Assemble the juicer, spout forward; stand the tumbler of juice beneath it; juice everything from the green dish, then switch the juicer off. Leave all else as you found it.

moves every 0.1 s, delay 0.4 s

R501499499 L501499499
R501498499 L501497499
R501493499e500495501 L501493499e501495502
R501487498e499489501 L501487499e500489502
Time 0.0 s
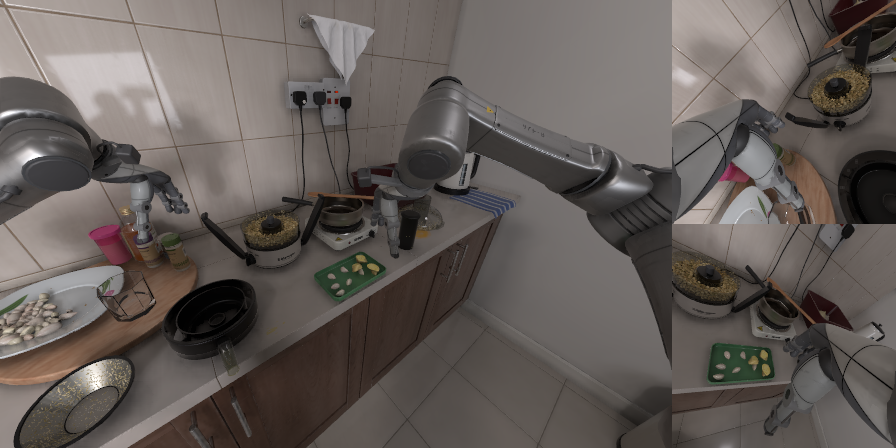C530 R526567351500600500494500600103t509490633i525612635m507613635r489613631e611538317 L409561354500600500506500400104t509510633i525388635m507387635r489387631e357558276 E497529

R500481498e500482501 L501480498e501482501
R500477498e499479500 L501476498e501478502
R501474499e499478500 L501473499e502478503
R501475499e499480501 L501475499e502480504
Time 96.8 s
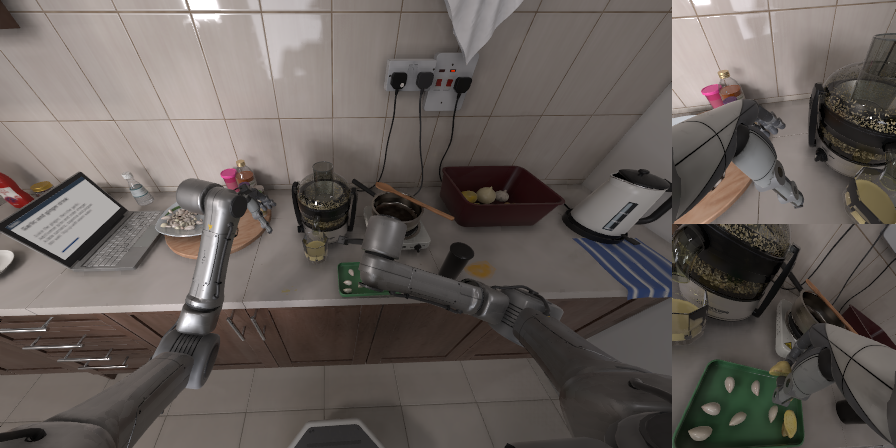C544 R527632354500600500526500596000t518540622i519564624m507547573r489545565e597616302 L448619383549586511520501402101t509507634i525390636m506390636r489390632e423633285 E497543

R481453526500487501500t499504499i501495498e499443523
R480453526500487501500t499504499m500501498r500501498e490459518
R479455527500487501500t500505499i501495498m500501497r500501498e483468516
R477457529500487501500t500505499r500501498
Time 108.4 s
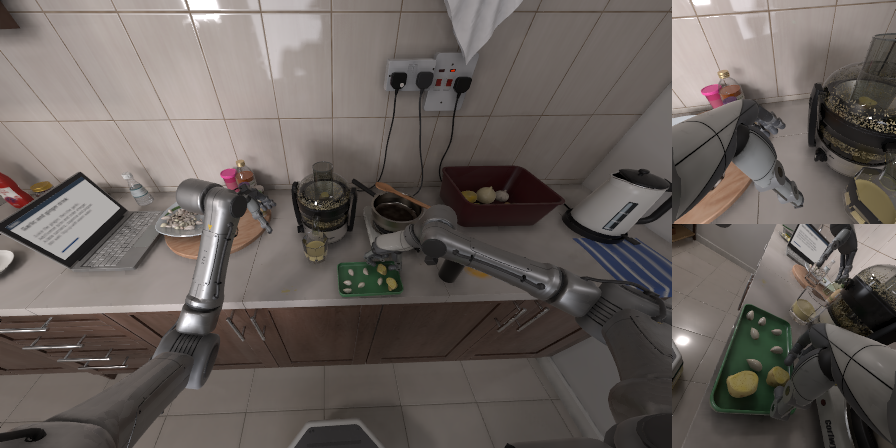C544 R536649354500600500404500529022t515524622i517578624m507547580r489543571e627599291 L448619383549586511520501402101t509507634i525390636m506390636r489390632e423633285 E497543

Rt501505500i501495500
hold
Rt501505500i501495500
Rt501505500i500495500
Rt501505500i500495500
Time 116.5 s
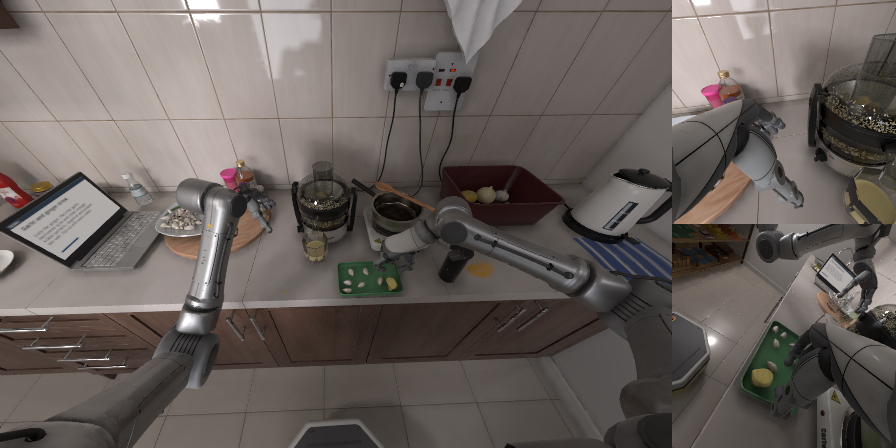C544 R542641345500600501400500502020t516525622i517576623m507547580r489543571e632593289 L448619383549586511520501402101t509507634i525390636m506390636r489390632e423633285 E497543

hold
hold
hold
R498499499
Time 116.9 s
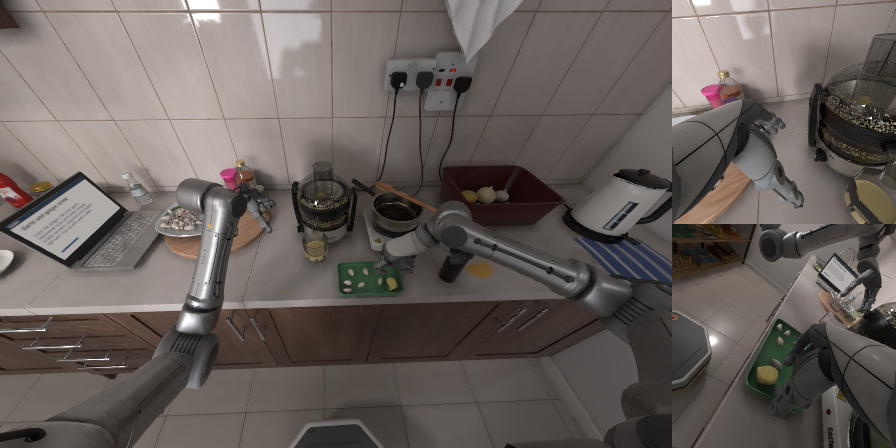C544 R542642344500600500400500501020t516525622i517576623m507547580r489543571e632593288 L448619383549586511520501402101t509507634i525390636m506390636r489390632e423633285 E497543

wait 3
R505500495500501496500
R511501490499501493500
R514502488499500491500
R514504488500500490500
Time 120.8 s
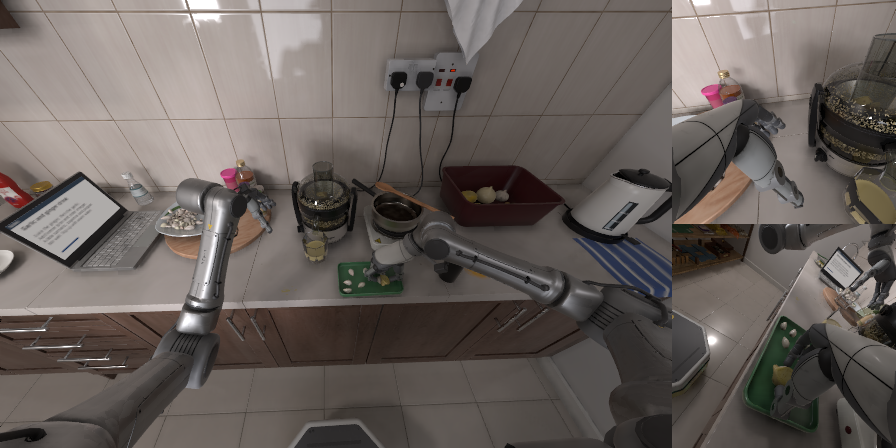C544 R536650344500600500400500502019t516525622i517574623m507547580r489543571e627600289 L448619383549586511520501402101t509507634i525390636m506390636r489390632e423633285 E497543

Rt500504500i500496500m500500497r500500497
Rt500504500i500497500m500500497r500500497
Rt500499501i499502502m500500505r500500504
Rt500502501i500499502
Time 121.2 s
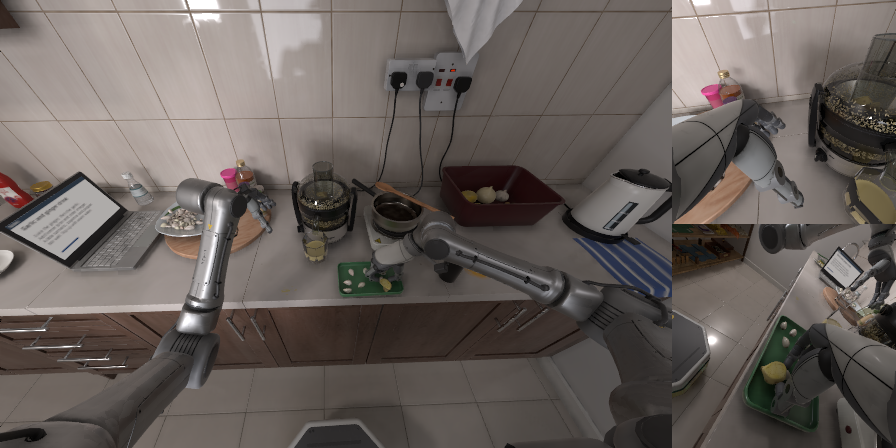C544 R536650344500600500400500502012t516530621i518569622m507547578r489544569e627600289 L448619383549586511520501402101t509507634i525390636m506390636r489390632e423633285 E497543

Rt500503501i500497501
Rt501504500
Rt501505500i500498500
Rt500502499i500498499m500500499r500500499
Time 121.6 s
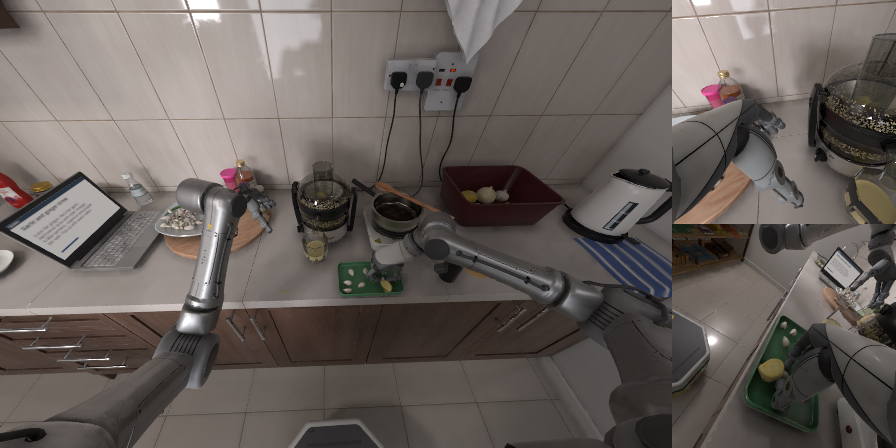C544 R536650343500600500400500502006t517534621i518567622m507547576r489543567e627600289 L448619383549586511520501402101t509507634i525390636m506390636r489390632e423633285 E497543

Rt500504499i501495498m500500497r500500497
Rt500503498m500500496
Rt500503499m500500496r500500497
Rt500502500i500498500m500500497r500500497
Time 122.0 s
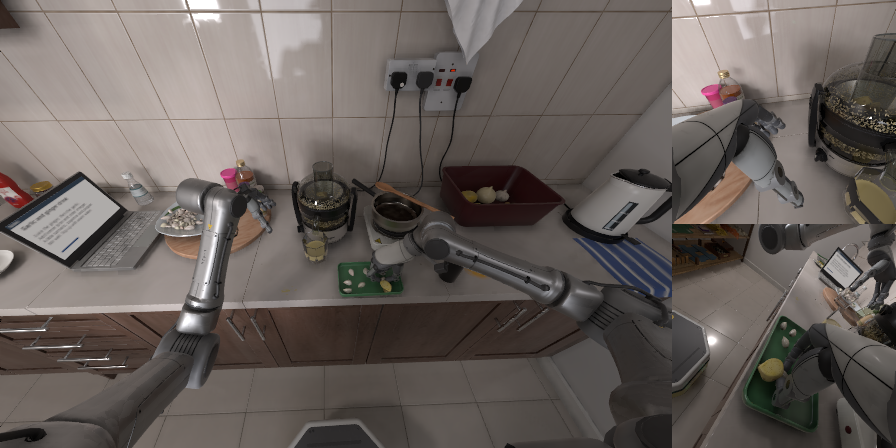C544 R536650344500600500400500502002t517537622i518565624m507547580r489544572e627600289 L448619383549586511520501402101t509507634i525390636m506390636r489390632e423633285 E497543

Ri500499500m500500497r500500497
Rt500502499r500501498
Rt500503499i500498500
R500496499
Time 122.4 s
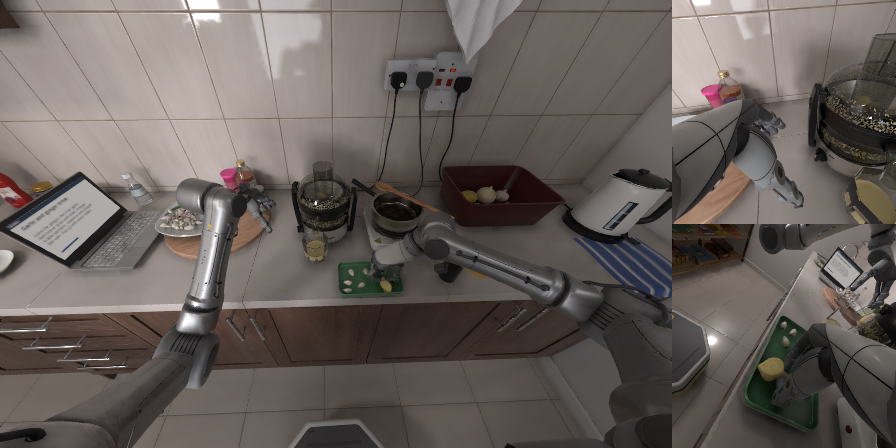C544 R536650343500600500400500502001t518538622i519563623m507547576r489544568e627600289 L448619383549586511520501402101t509507634i525390636m506390636r489390632e423633285 E497543

R499491500
R497482502500501500500
R494473506t500502500i500497499
R489464513500503500500t500502500m500500501
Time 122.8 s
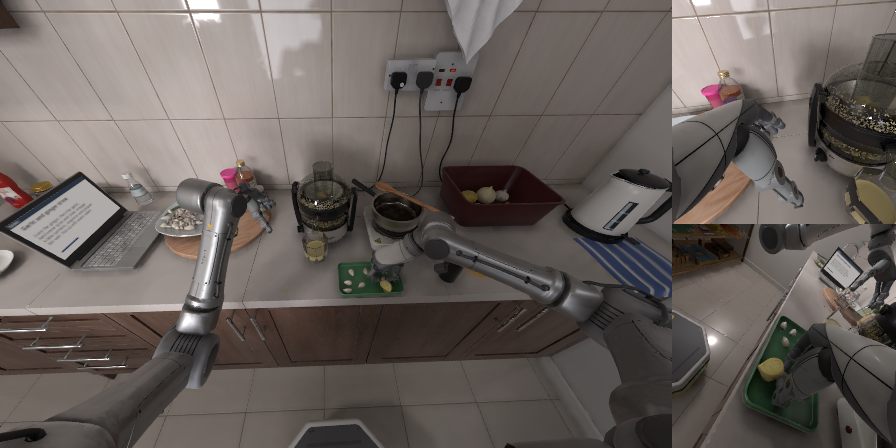C544 R536650343500600500400500502001t518538622i519563623m507547573r489544565e627600289 L448619383549586511520501402101t509507634i525390636m506390636r489390632e423633285 E497543

R485458520500504500500t500502500i500497499m500501500
R486465517500504500500t500502501i500498501m500500507r500499506
R493482508t500504501i500497501
Rt501504501i501496501
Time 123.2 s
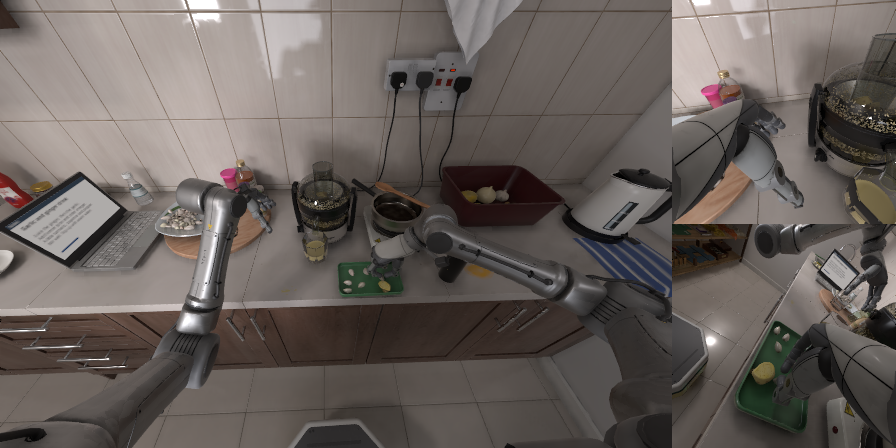C544 R535644345500600500400500503000t518540622i519561623m507547573r489545565e627597292 L448619383549586511520501402101t509507634i525390636m506390636r489390632e423633285 E497543

Rt500503499i500497499
R500500498500499500500i500498498
R501503496500496500500t499494499i499506499
R502507492500493500500t497485500i498515500
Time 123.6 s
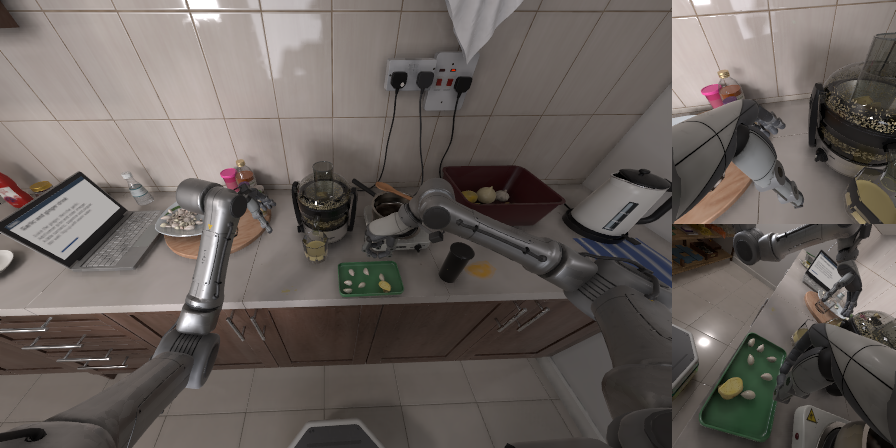C544 R530631351500600500400500508000t518543623i519559624m507547578r489543570e624592299 L448619382549586511520501402101t509507634i525390636m506390636r489390632e423633285 E497543

R504510489500491500500t497481500i498518500
R506512487500489500500
R507513486500487500500
R506513486500487500500
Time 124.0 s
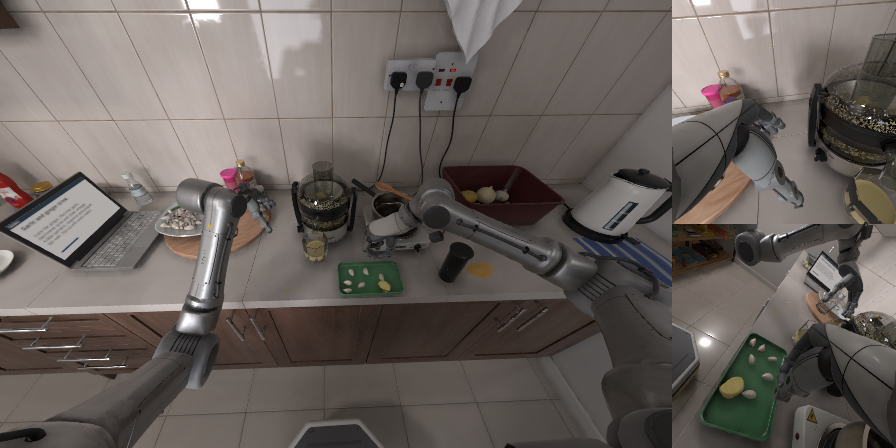C544 R530631351500600500400500506000t518543622i519559623m507547580r489544571e624592299 L448619382549586511520501402101t509507634i525390636m506390636r489390632e423633285 E497543

R505513487500488500500
R505511489500490500500
R504508491500492500500
R502505493500494500500
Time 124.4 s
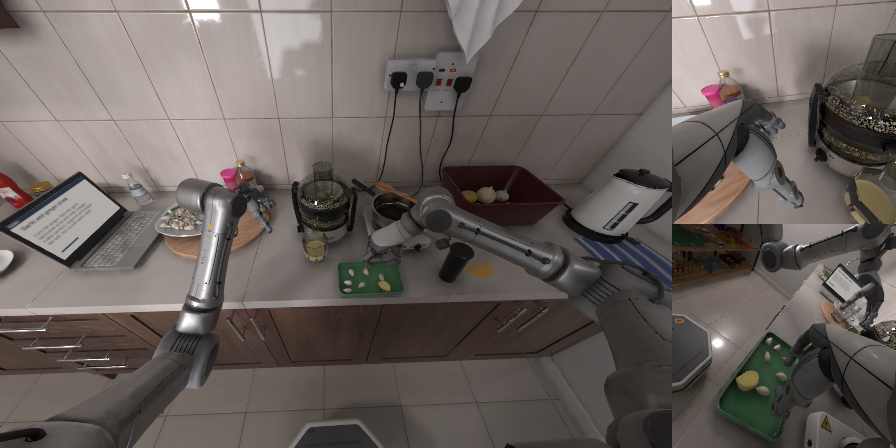C544 R533637346500600500401500490020t515525622i517576623m507547580r489544571e625593297 L448619382549586511520501402101t509507634i525390636m506390636r489390632e423633285 E497543

hold
hold
hold
R501507493
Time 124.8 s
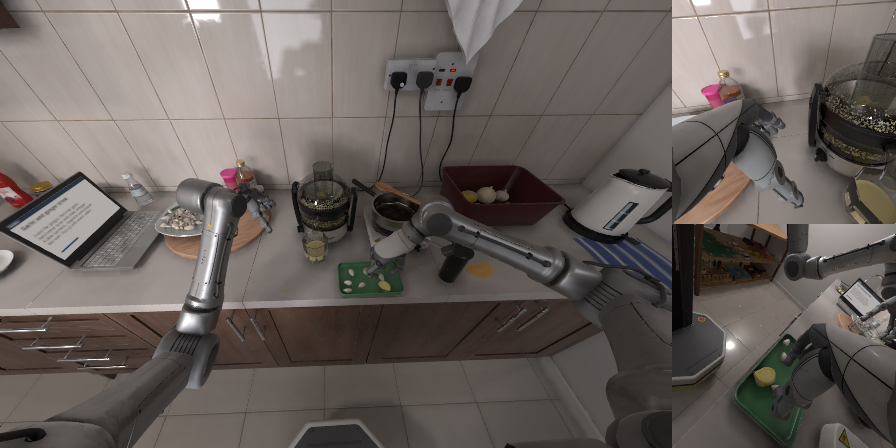C544 R535641342500600500403500475021t515524622i517577623m507547580r489544571e626594295 L448619382549586511520501402101t509507634i525390636m506390636r489390632e423633285 E497543

R502515488500500499500
R502519490
R501517495
R500510498
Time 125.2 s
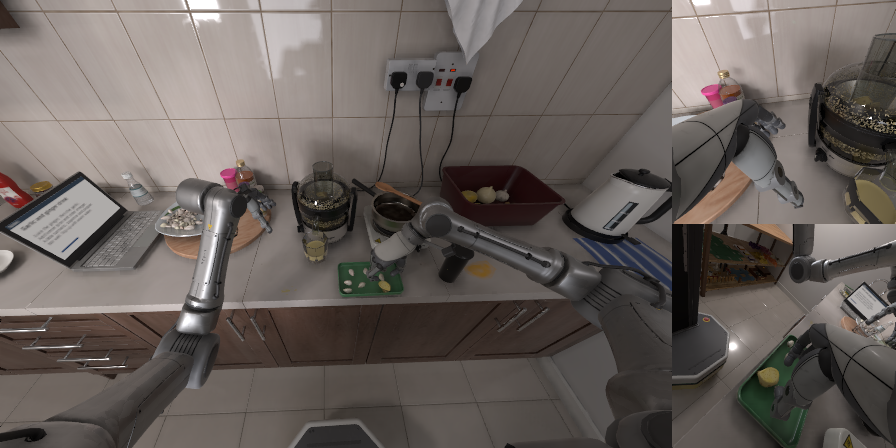C544 R535642341500600500404500472021t515524622i517577623m507547580r489544571e626594295 L448619382549586511520501402101t509507634i525390636m506390636r489390632e423633285 E497543

hold
hold
Rt501504500i500497500
Rt501505500i500495500
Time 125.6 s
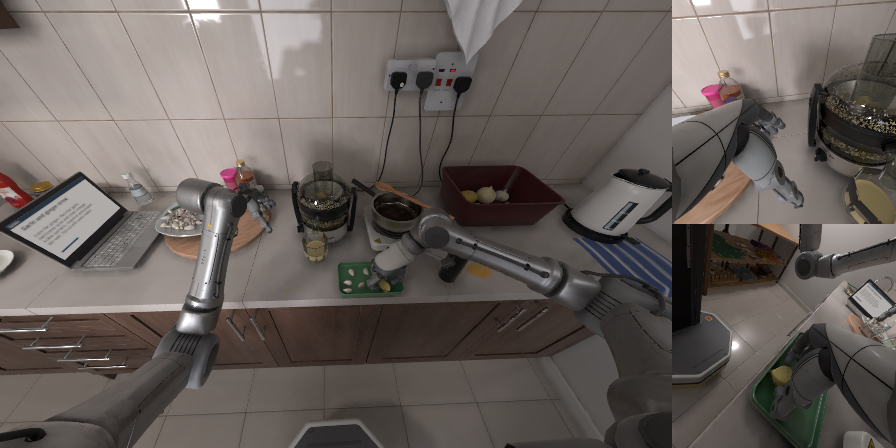C544 R536649338500600500404500472021t515524622i517577623m507547580r489544571e626597293 L448619383549586511520501402101t509507634i525390636m506390636r489390632e423633285 E497543

Rt501505500
Rt500502500i500498500
Rt500502499i500498499
R499500499t500505498i501495498m500500497r500500497
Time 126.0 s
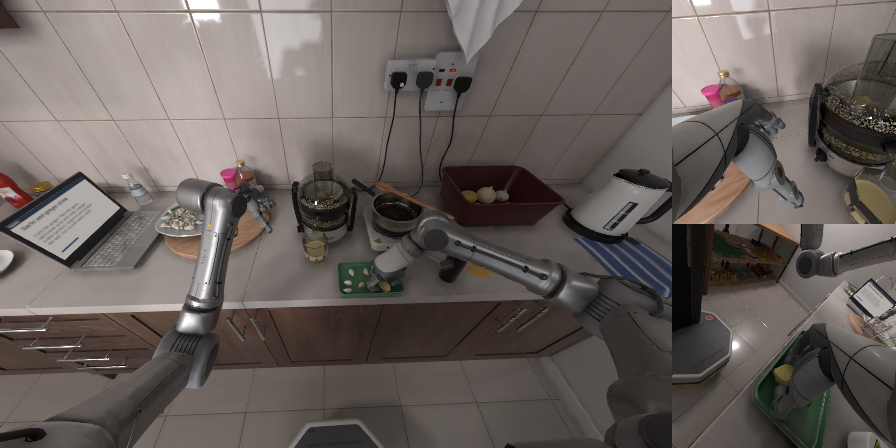C544 R536650338500600500404500472018t516526622i517575623m507547580r489544571e626598292 L448619383549586511520501402101t509507634i525390636m506390636r489390632e423633285 E497543

Rt500506498
Rt500506499i501495499m500500496r500500497
R500499499t500505499m500500497r500500497
Rt500505499m500500497r500500497
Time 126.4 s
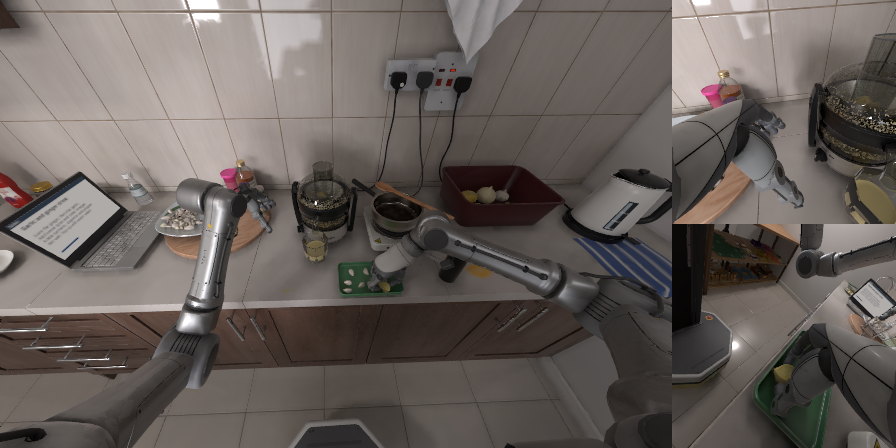C544 R536650338500600500404500472015t516528622i518573623m507547580r489544571e626598292 L448619383549586511520501402101t509507634i525390636m506390636r489390632e423633285 E497543

Rt500506499m500500497r500500497
R499498499t500506499i500495499m500500497r500501497
R499495499
R498488501500501500500t500506499m500500497r500501497
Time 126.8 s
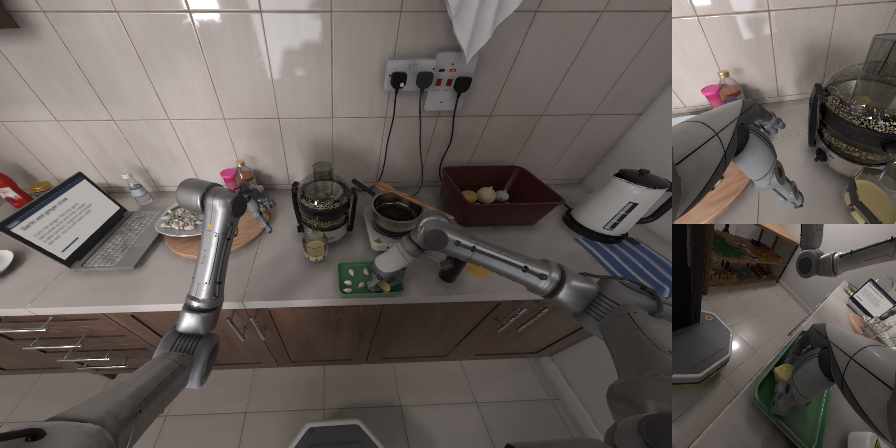C544 R536650338500600500404500472014t516529622i518572623m507547575r489544566e626598292 L448619383549586511520501402101t509507634i525390636m506390636r489390632e423633285 E497543

R496478504500502500500
R491468510500504500500t500506499i501494498m500501497r500501498
R484461518500507500500
R479458523500509500500
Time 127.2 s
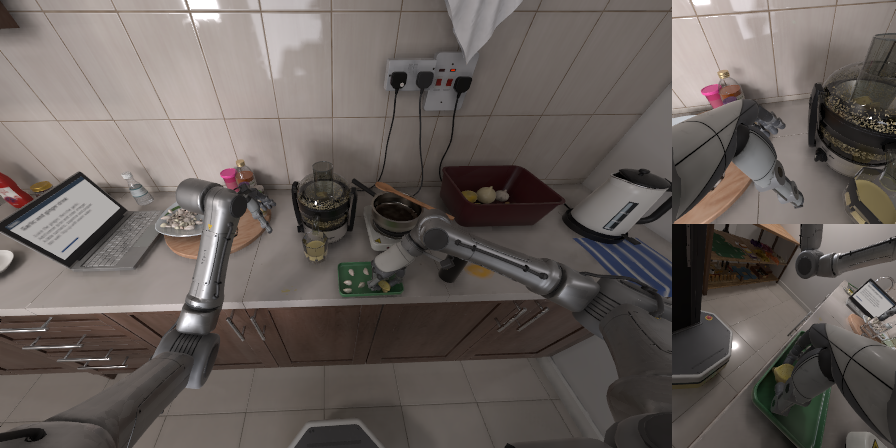C544 R536649338500600500404500472014t516529622i518572623m507547572r489545563e626598292 L448619383549586511520501402101t509507634i525390636m506390636r489390632e423633285 E497543

R478457524500509500500
R478456524500509500500
R478456524500509500500
R478456524501509500500
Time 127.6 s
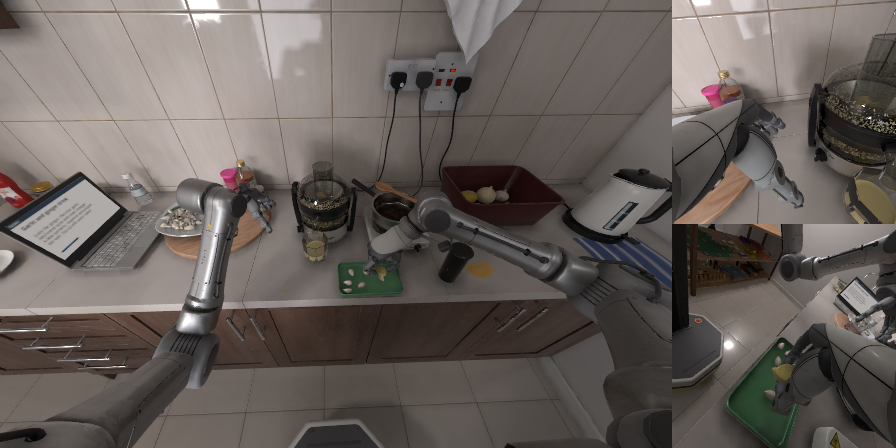C544 R531635344500600500402500480014t516529623i518572623m507548568r489546561e624593298 L448619383549586511520501402101t509507634i525390636m506390636r489390632e423633285 E497543

R478457525501510500500
R478457525501510501500
R478457525500509501500
R478458526500509500500
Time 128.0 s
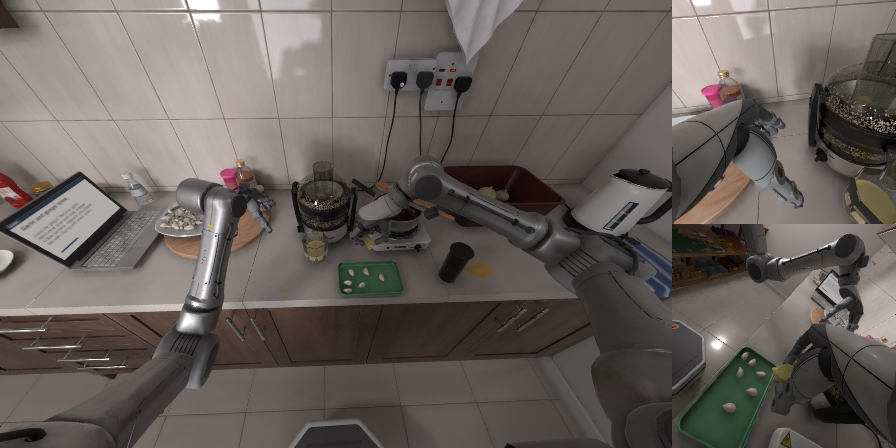C544 R522617354501600499400501493014t516529623i518572623m507548568r489546561e617586308 L448619382549586511520501402101t509507634i525390636m506390636r489390632e423633285 E497543

R478459527501509500500
R477460528501509500500
R476461529501510500500
R475466532501510500500
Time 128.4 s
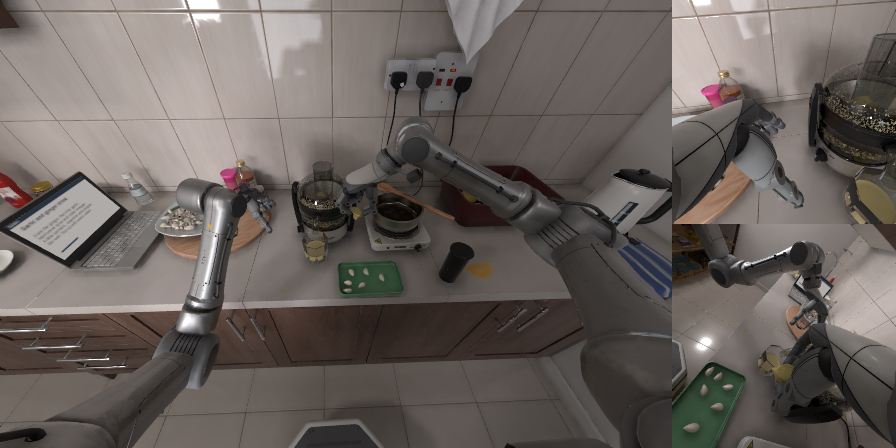C544 R513599366500600499400500507014t516529623i518572623m507548568r489546561e608577318 L448619382549586511520501402101t509507634i525390636m506390636r489390632e423633285 E497543

R474473536501509500500
R475484540501509500500
R476497542501509500500
R481509536502508500500
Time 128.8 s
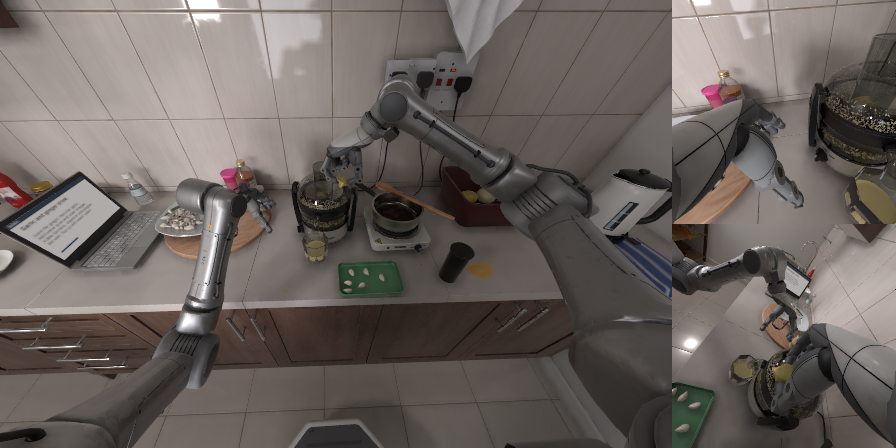C544 R503583378500600499402501521014t516529623i518572623m507548568r489546561e595566327 L448619382549586511520501402101t509507634i525390636m506390636r489390632e423633285 E497543

R488518523502506500500
R496517511t500503499i500497499
R501510503t500499500i500499500
Ri500501500
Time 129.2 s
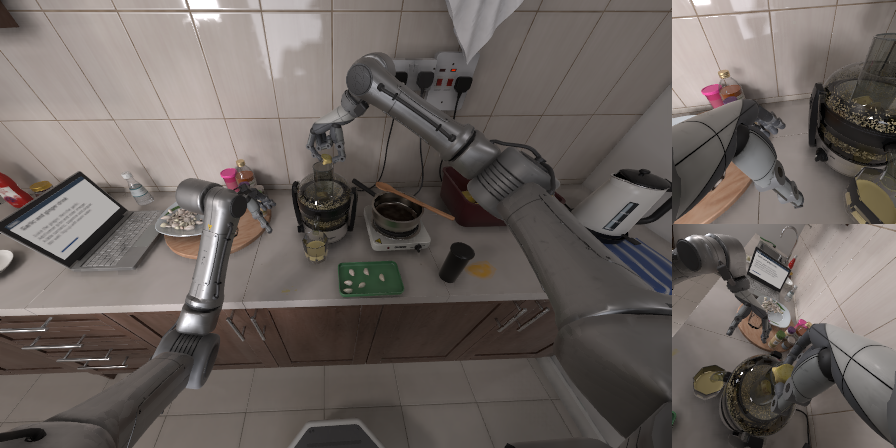C544 R493578395501600498406501533014t516529623i518572623m507548568r489546561e579558333 L448619382549586511520501402101t509507634i525390636m506390636r489390632e423633285 E497543

hold
Rt500497500i500504500m500499503r500499503
Rt499496499i499505500m500500506r500499506
Rm500500506r500499506
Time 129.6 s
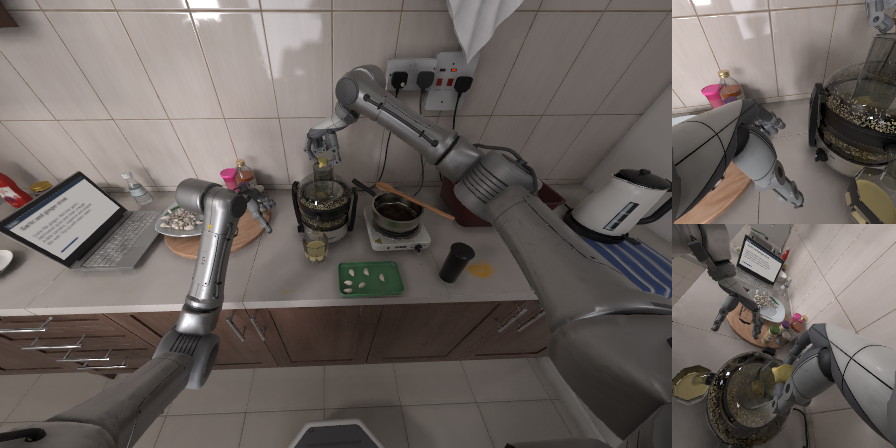C544 R491584400501600499407501537016t516528623i518572623m507548568r489546561e573560334 L448619382549586511520501402101t509507634i525390636m506390636r489390632e423633284 E497543

Rt500498500m500500507r500499506
Rm500499506r500499505
hold
hold
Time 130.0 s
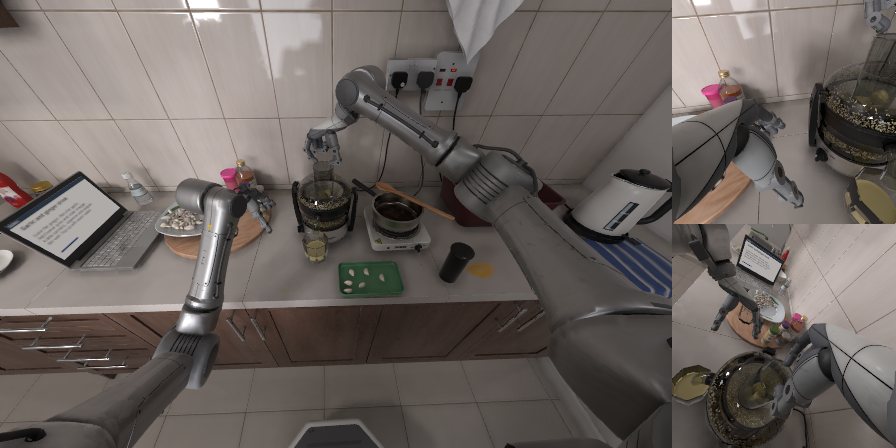C544 R491584400501600500407501537020t516525622i517577623m507547573r489545565e573560334 L448619382549586511520501402101t509507634i525390636m506390636r489390632e423633285 E497543

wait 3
R501499499
Rm499500501
R501498498
hold
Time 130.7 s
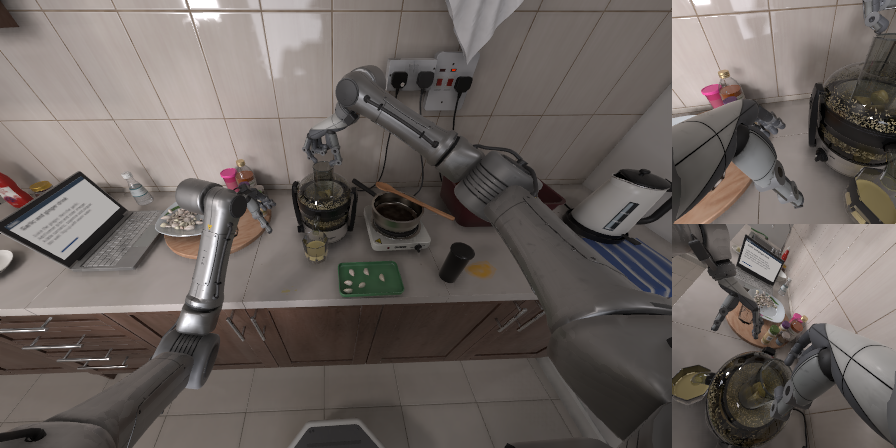C544 R491584400500600500407500537021t515524622i517578623m507547579r489543571e573560334 L448619382549586511520501402101t509507634i525390636m506390636r489390632e423633285 E497543

R501497497t500502500i500499500
R504489493500499500500t501505500i501496500
R509480486500498500500t501505500
R518479474500495501500t501505500i501496501
R526487463500493501500t501504500i500496501e535501492
R530503459500492500500t500501500i499500500
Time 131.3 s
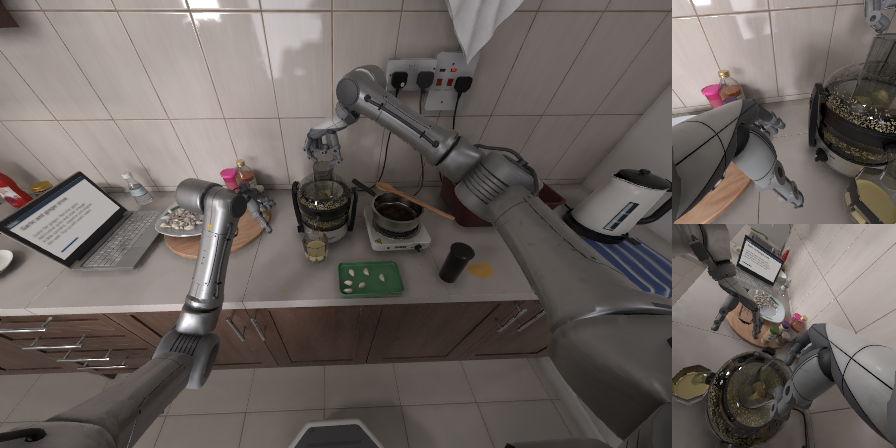C544 R491583400500600500407500537021t515524622i517577623m506547580r489543571e574560334 L448619382549586511520501402101t509507634i525390636m506390636r489390632e423633285 E497543

R530519460499492500500t500504499i500496498m500500499r500500499
R528531464498492500500t500501500i500497500m500501500r500500501
R526537468499492500500t500502500i500498500r500500501
R524541470499491500500t500505499i501495499m500500498r500500498
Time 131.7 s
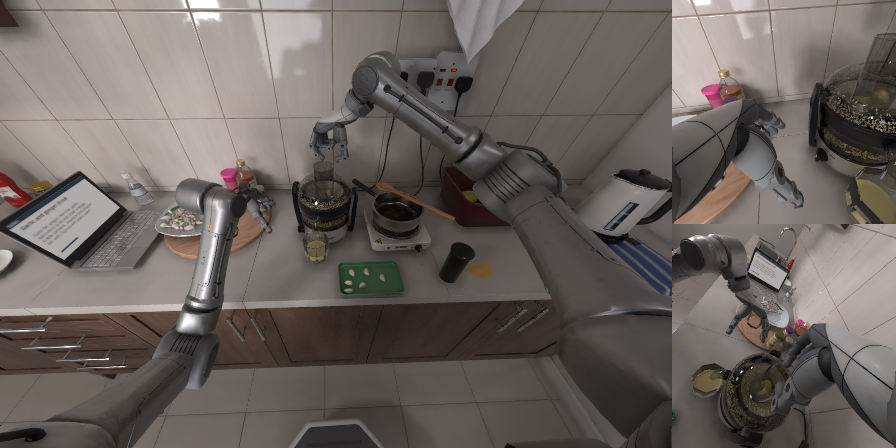C544 R497576391500600501405499531012t516531622i518572624m506547580r489543571e584559332 L448619382549586511520500402101t509507634i525390636m506390636r489390632e423633284 E497543

R523543472499491500500t500499500i500499500m500500501r500500499
R523544474499492499500m500500501r500500501
R522545475499492499500
R521545476499492500500r500500501
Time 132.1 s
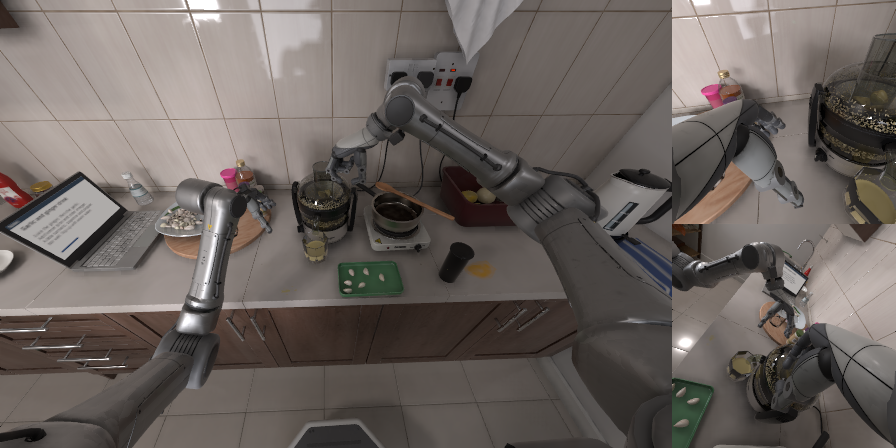C544 R509588376500600501402499520009t517533622i518570624m506547580r489543571e600568325 L448619382549586511520501402101t509507634i525390636m506390636r489390632e423633285 E497543

R521545477499492500500
R521545478500492500500
R521545478500492500500
R520544479500492500500
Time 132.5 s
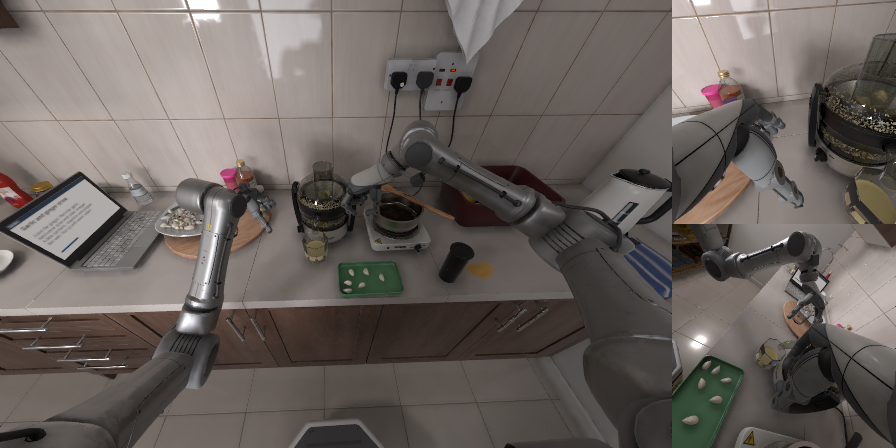C544 R519606365500600501400500508009t517532622i518570624m506547580r489543571e611580315 L448619382549586511520501402101t509507634i525390636m506390636r489390632e423633285 E497543

R519542480499492500500
R515536484499494500500
R510527489500496499500
R505514494
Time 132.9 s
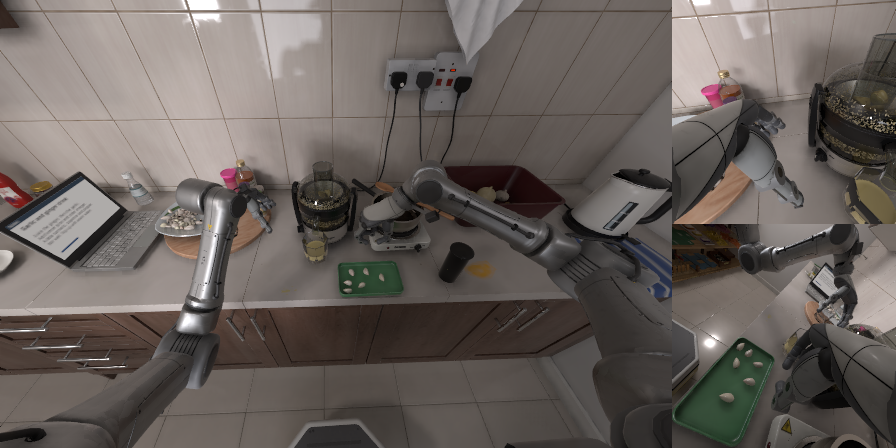C544 R528626356499600501400499496010t517532622i518570624m506547580r489543572e619589305 L448619382549586511520501402101t509507634i525390636m506390636r489390632e423633285 E497543

hold
R499500499500500500500
R499499499
R500500498
